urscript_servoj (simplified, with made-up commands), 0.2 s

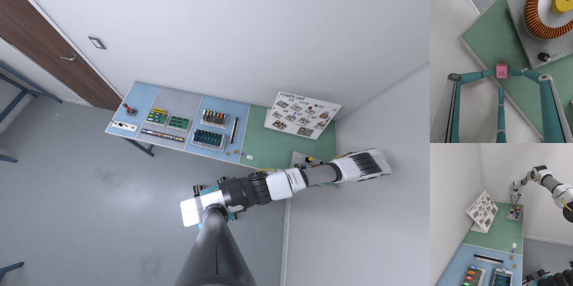R joints 17 104 -114 52 8 45 84, -4 -935 893, -3 -12 -99, 100 -8 -2, 47, tips 0 -30 200, 26 15 200, -26 14 200. Torso joints 428. Base. Camera 32 -31 1927, 35 -9 -93, -27 -96 -1
servoj([0.2919, 1.8239, -1.9819, 0.9001, 0.1410, 0.7884, 1.4676])
rq_move(187)
set_thumb([0.000, -0.030, 0.200])
set_index([0.026, 0.015, 0.200])
set_middle([-0.026, 0.014, 0.200])
set_torso([0.428])
set_base([0.000, 0.000, 0.0000])

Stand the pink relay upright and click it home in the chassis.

servoj([0.2949, 1.7973, -2.0004, 0.8827, 0.1553, 0.7849, 1.4540])
rq_move(186)
set_middle([-0.026, 0.014, 0.199])
